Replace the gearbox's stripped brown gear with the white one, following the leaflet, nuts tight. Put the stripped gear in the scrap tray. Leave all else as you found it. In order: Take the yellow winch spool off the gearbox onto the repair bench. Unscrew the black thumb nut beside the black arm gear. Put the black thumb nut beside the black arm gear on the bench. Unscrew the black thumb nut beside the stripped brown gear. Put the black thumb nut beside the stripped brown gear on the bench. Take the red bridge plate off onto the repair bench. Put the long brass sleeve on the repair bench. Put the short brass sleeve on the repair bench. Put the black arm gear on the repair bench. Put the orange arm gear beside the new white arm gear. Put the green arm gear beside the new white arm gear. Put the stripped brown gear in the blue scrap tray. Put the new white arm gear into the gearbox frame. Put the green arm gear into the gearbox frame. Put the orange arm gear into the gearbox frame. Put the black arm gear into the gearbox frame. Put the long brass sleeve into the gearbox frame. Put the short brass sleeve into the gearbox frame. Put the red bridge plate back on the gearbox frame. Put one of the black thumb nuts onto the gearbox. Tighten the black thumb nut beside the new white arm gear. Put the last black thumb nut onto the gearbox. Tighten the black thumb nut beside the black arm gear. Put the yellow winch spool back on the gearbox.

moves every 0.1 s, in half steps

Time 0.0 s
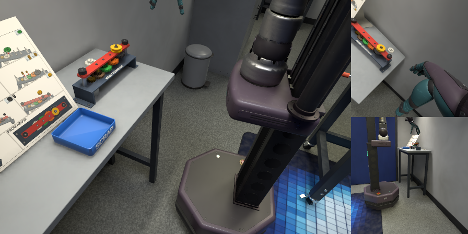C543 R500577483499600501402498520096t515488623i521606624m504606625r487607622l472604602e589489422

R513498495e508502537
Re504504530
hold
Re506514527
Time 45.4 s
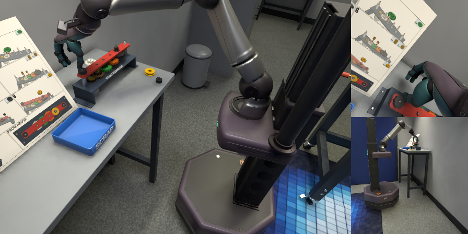C543 R428605413500600500408500538031t512525624i523571626m506571625r490540566l479539560e536550449

R520500441
R549500463t505497501
R566500492t504492502e521490514
R553502530t500489502
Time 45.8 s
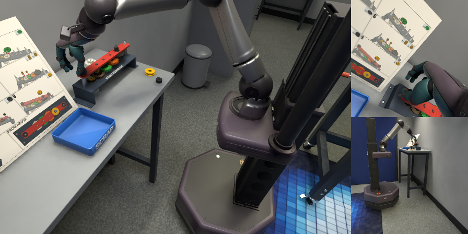C543 R434605407500600500408500538028t521527624i523571625m506571625r490540566l479539560e538547447

R528502557t496489502
R490500559t494493501
R460500543t493499500
R448500505t496503499
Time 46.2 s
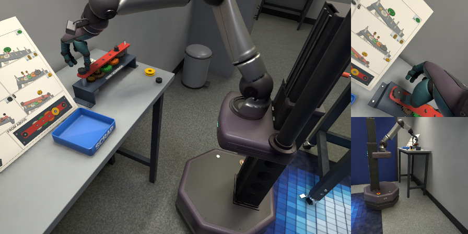C543 R432605415500600500408500538039t514517625i523571625m506571625r490540566l479539560e541547450

R457500468t498505499e425548475
R487500448t501505499
R520500441t505505500
R549500459t508500501
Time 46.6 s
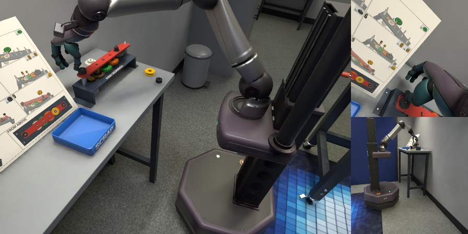C543 R429605409500600500408500538023t511533622i523571625m506571625r490540566l479539560e535550447

R565500490t508493502
R555502527t504486503
R531502559t498484503e511508534
R492502561t494488501
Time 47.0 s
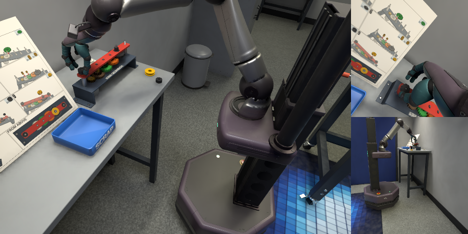C543 R436605411500600500408500538038t522517625i523571625m506571625r490540566l479539560e541546449

R460502545t492496500
R448500507t493502499
R455500471t496508499
R487498448t501510499
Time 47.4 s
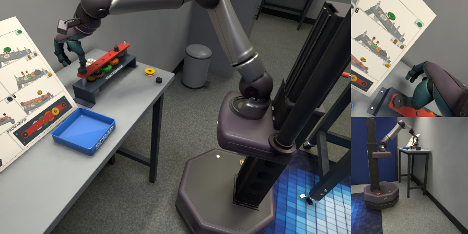C543 R428605414500600500408500538039t506517624i523571625m506571625r490540566l479539560e536549449

R520500439t506509500e471514478
R548500457t510504501e499500496
R565502486t510495502e519490512
R556504525t507486504e523494524
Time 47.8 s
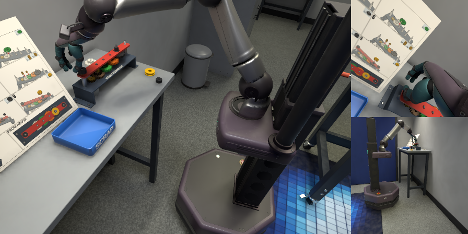C543 R433604407500600500407500538018t522538621i523571626m506571625r490540566l479539560e538547447

R532502555t500480505e512506530
R496502560t493481504e483526524
R461502549t491489501e451542510
R449502511t490500499e433548492
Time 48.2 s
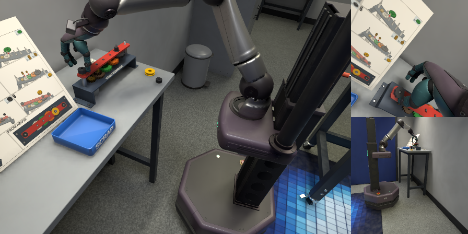C543 R432604415500600500408500538048t516508625i523571625m506571625r490540566l479539560e540547450

R453502473t493508499e427546472
R483500448t499513499
R518500439t505512500
R548498457t514511501
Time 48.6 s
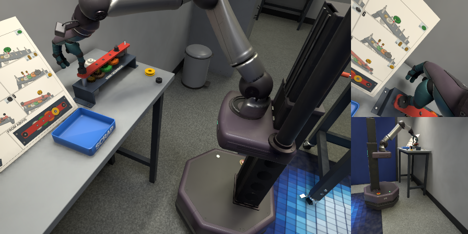C543 R429605411500600501408500538030t498526621i523571626m506571625r490540566l479539560e535550448

R563498480t520505502
R558498494t521496503
Rt521487504
Rt521481505
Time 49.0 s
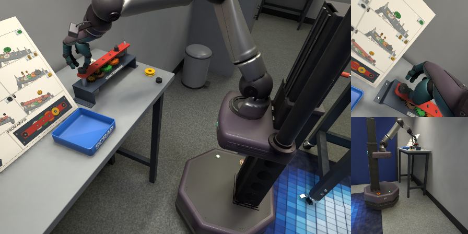C543 R437604411500600501408500538025t508531622i523571625m506571625r490540566l479539560e542545449

Rt523481504
Rt518491501
Rt497499500
Rt488503500
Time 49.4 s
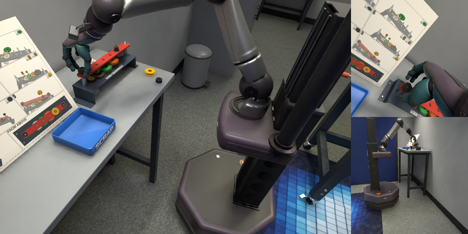C543 R437605408500600500408500538037t525519625i523571625m506571625r490540566l479539560e542545448

Rt487505500
R505498505
R506498507
hold
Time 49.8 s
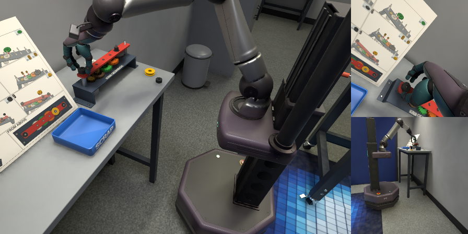C543 R437604409500600500408500538033t515523625i523571625m506571625r490540566l479539560e542545448

hold
hold
R497500525e475526518
R489500545
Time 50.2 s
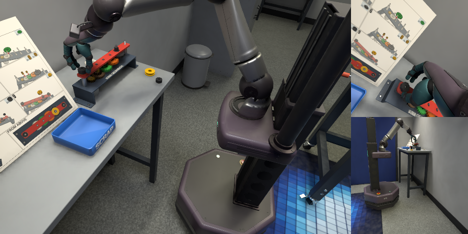C543 R437604411500600500408500538033t515522625i523571625m506571625r490540566l479539560e542545449

R467502548
R449502529
R449502490
R463500459
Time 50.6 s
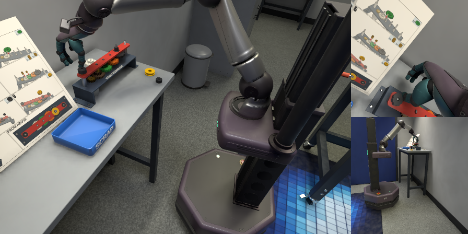C543 R429605415500600500408500538032t513523625i523571625m506571625r490540566l479539560e538549450

R498500443e453526471
R529500445e478510482
R555500472t503495500e507496503
R566500504t501490501e524488517
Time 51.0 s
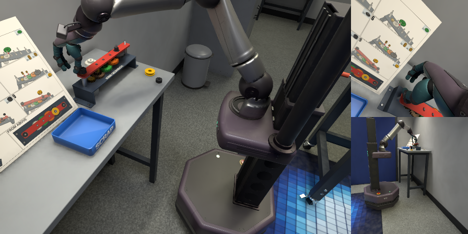C543 R432604407500600500408500538025t520530623i523571625m506571625r490540566l479539560e536548447

R548502543t498487501e523496530
R519500563t494489501e505512532
R479500557t493495500
R454500532t495500500
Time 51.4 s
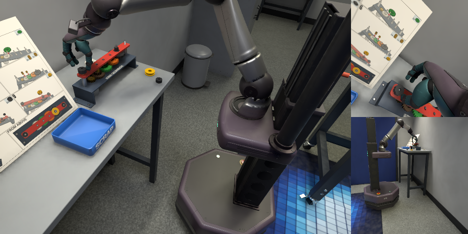C543 R434604415500600500408500538038t515517624i523571625m506571625r490540566l479539560e542546451

R449500490t498503500
R463502461t501505500
R496500444t502505500
R529500443t506504500e480510482
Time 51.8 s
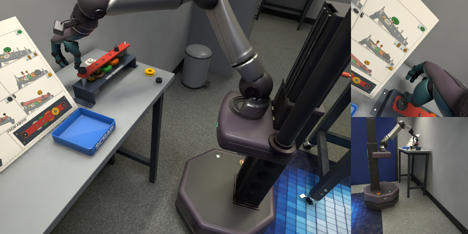C543 R428604411500600500408500538027t511529623i523571625m506571625r490540566l479539560e535550447

R557500468t507498501e507496503
R566502502t505492502
R549502541t500487503
R519502563t496488502
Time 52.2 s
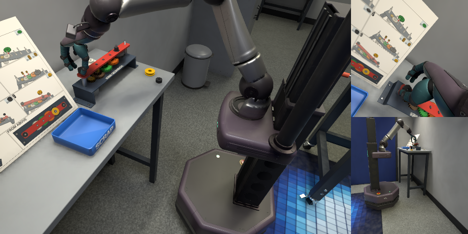C543 R436604410500600500408500538034t522522625i523571625m506571625r490540566l479539560e541546448

R480502559t492492501
R452502536t492500500
R448500497t494504499
R463500461t498505499e429546472
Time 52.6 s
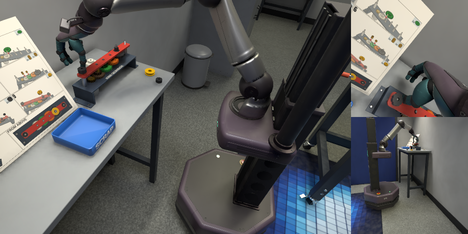C543 R429604415500600500408500538038t511518625i523571626m506571625r490540566l479539560e538549450

R498498443t501505499
R531500442t505504500
R557500468t507499501
R566502502t505491502
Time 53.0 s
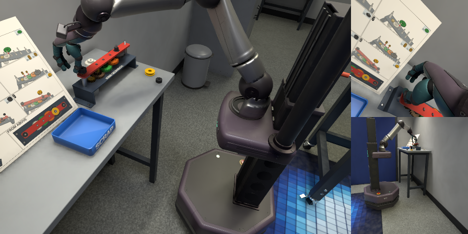C543 R432604407500600500407500538026t518529623i523571625m506571625r490540566l479539560e536548446

R548502543t500488502
R518500566t497492501e503512534
R479500555t497497501e468534525
R454502532t498501500
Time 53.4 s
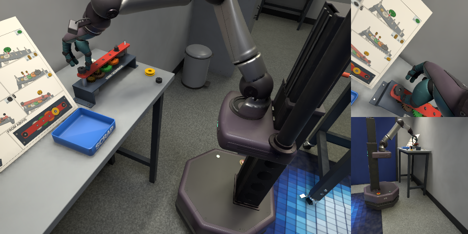C543 R433604415500600500408500538038t515518625i523571625m506571625r490540566l479539560e542546451

R449500492t498502500
R463500461t499503500
R498500443t501503500
R531500444t503501500
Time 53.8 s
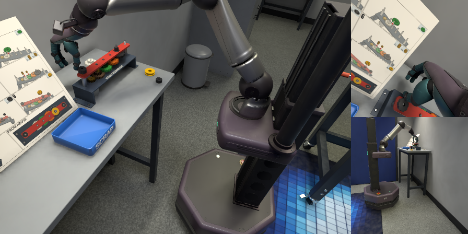C543 R428604410500600500408500538028t514528624i523571625m506571625r490540566l479539560e535550447

R557500472t503497500e509494502
R568500502500504502500t500493501e524490517
R555502517498516502500t498494500e514494509
R538504515498528500500t497497500
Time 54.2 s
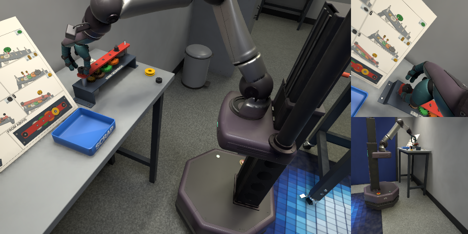C543 R437604409499600500410499543034t516521625i523571625m506571625r490540566l479539560e541546448

R519504504500526500500t498499500
Rt499501500
hold
Rt500502500
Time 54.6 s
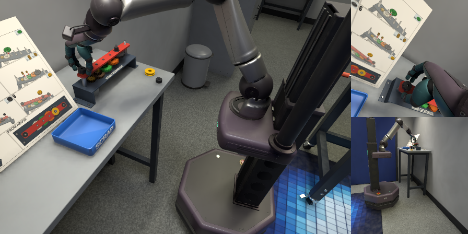C543 R438605409500600501414499551033t515522625i523571625m506571625r490540566l479539560e541544445

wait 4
R504500497498500500500
hold
R504502497
hold
hold
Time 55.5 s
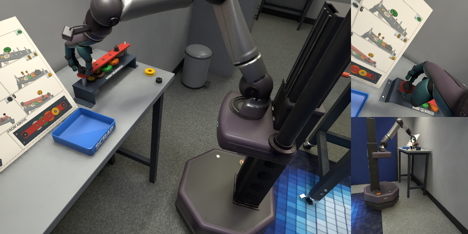C543 R438605408500600500414500551033t515523625i523571625m506571625r490540566l479539560e541544445

hold
Rt500503500i500497500m500498500
Rt500505500i500495500m500495500
Rt500505500i500495500
Rt500505500i500495500m500495500
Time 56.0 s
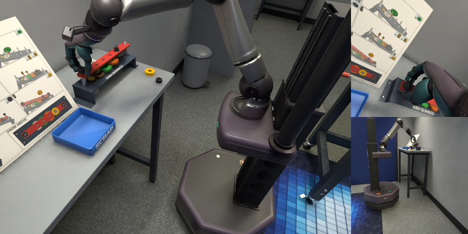C543 R438605408500600500414500551024t515527625i523566626m506566625r490540566l479539560e541544445

Rt500505500i500495500m500495500
Rt500505500i500494500m500495500
Rt500500499i500499500m500495500
Rt500505499i500497499m500499499
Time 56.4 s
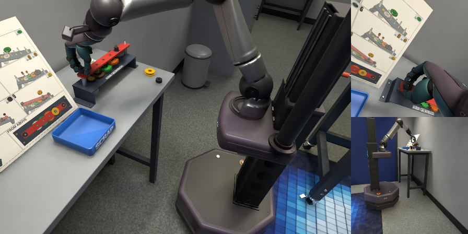C543 R438605408500600500414500551019t515528625i524564626m506562626r490540566l479539560e541544445

Rt501511497i499495498m500497498r500501498l500500498
Rt501516495i499492497m500495497r500500497l501500497
R504498501500498500500m500494497
R504498501500468500500i499492498r500500497l501501497
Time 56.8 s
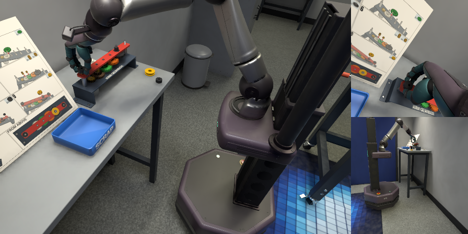C543 R438605408500600500413500550017t515531624i524563625m506562625r490540563l479539557e541544445

R504498501500426500500t502514496m500494498r500500497e496532566
R505480503500420500500l500500498
R503454504498446502500i498491497r500500497l500500498
R512440499498476502500
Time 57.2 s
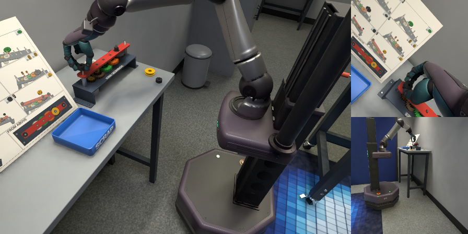C543 R438601408500600500401500515017t515531624i524563626m506562625r490540560l479540554e544546454

R523444495r500501497l500501498
R551458489e513494503
R580470483e536482505
R606482478r500501498l500501498e556472505
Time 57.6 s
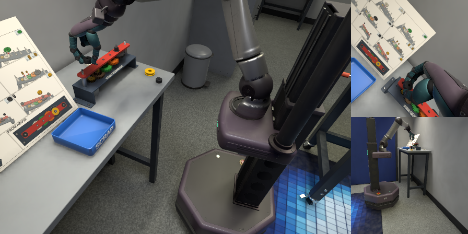C543 R446594406500600500401500514017t515531624i523563625m506562625r490541558l479541552e550543454

R619490475e571468499
R623500474e573470497
R621506475r499502499e573476497
R612524479e559484500
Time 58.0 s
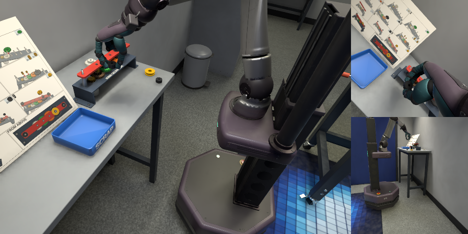C543 R466594401499600500401499514017t515531624i523563625m506562625r490543556l478541551e567535453

R596544482e542492504
R577572486e517498505
R559596490
R542614495
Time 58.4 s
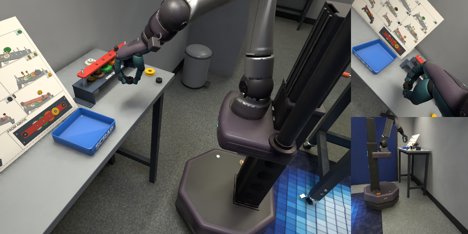C543 R477607399499600500401499514017t515531624i523563625m506562625r490543556l478541551e576533452

R526622499
R516614499
R510600500e436510489
R506580501
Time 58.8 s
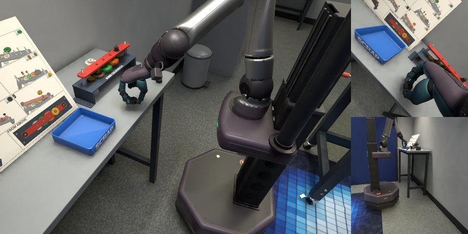C543 R479625398500600500401500514017t515531624i523563625m506562625r490543556l478541551e573532446

R505560503
R504538501
hold
hold
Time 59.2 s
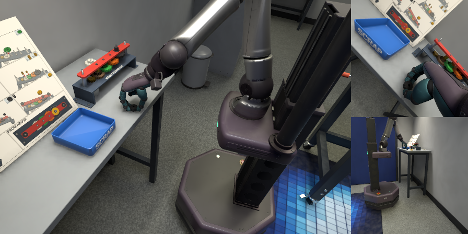C543 R479632398500600500401500514017t515531624i523563625m506562625r490543556l478541551e568532445

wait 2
Rt501509498i499495499m500496499
Rt500502500i500499500m500499500
Rt500498500i500502500m500502500
Rt500496500i500504500m500504500
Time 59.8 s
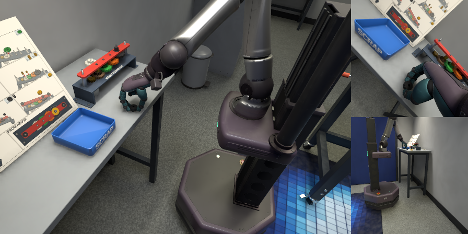C543 R479632398500600500401500514019t515530624i524564626m506563626r490543556l478541551e568532445

Rt500493500i500507500m500507500r500499501l500500501
Rt500487500i500513500m500513500r500498504l500499504
Rt501485500i500513500m500514500l501497504
Rt501487500i500511499m500512499r500499506l501498505
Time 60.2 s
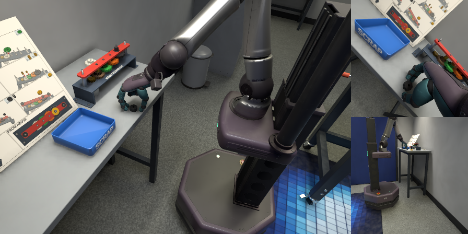C543 R479632398500600500401500514040t515520624i523574625m506575625r490541559l478540554e568532445

Rt501491500i500507500l500500503
Rt500501500r500500504l500500503
Rt499505500i500502500m500499500
Rm500495501r500500502l501499502
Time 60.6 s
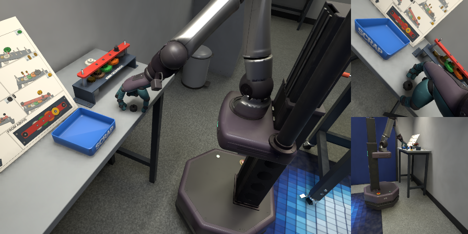C543 R479632398500600500401500514050t515515624i523579625m506581624r490541564l478539558e568532445

Ri501500500r500500502l501500502
Ri500501500m500501500r500499502
Rt501508499i500496500m500499499r500499500l500501499
Rt501509499i499495500m500498499r500500497l500500497
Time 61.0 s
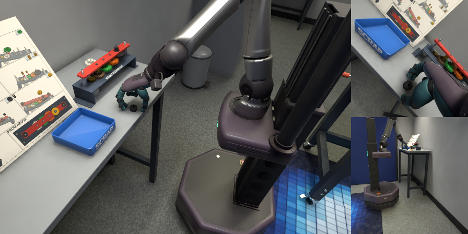C543 R479632398500600500401500514047t515517624i524580625m506579625r490540566l479539559e568532445

Rt501510499i500494500m500497500
Rt501510499i500495500m500496500r500500497l501501497
R505488503t500508499i500494500m500496500r500500497
R507456503i500494500m500495500l501501498
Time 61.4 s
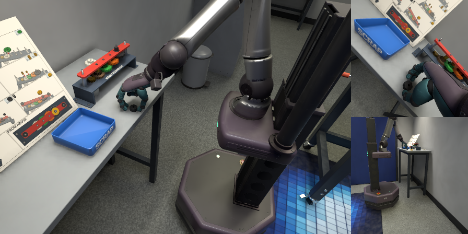C543 R479632398500600500401500514030t516528623i523573625m506574624r490540562l479540555e568532445

R505418505t499490502i500502501m500501501r500500504l500500502e519504525
R502384508t499488502e524508538
R495368515e517514550
R485366528i500502500r500500502l500500502
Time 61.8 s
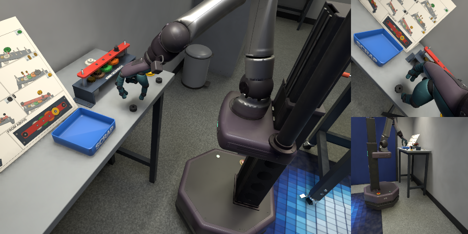C543 R478616399500600500401500514040t515519625i523575626m506575625r490540565l479540557e576532448

R476378542500502500500m500501500
R463404557500510500500
R450434572500518500500l500499501
R435464589500522500500
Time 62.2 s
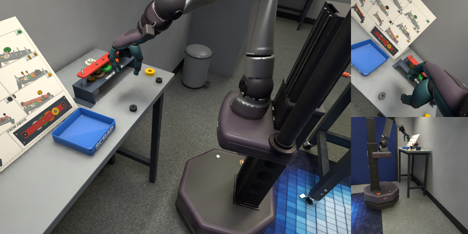C543 R472599407500600500402500518042t515518625i524575626m506575625r490540566l478540559e577533453

R425484602500522500500e430526525
R419496611500524500500e418534536
R419506609500524500500e412540539
R425516602500522502500e414542537
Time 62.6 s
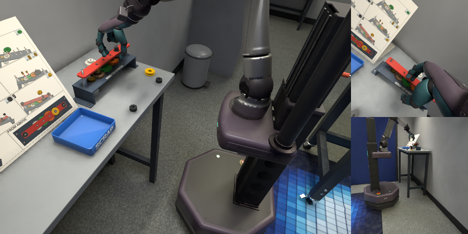C543 R458597424500600500405501531042t515518625i524575626m506576625r490540566l478539559e569536456

R438528585500516502500
R461542557500510502500
R480550531
R495552513
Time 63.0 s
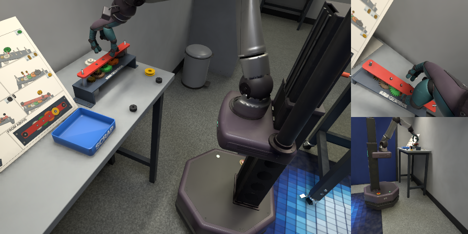C543 R450603435500600500408501538042t515518625i524575626m506576625r490540566l478539559e562540459

R501544504
R504528501
hold
hold
